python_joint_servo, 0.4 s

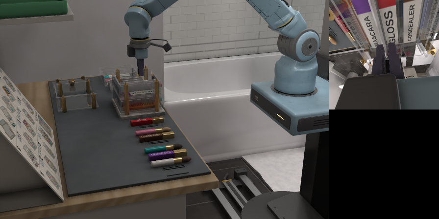R joints -8 41 -23 89 1 63 -37, 620 -62 148, 1 0 -100, -1 -100 0, 8. Torso joints 505. Base. Camera 967 1447 665, -25 -89 -39, -96 28 -1
arm.servo_j([-0.145, 0.708, -0.402, 1.560, 0.026, 1.093, -0.645])
arm.gripper.move(0.008)
torso.move(0.505)
base.move(0.000, 0.000, 0.000)

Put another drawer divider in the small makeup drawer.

arm.servo_j([0.010, 0.704, -0.390, 1.523, -0.005, 1.137, -0.786])
arm.gripper.move(0.009)
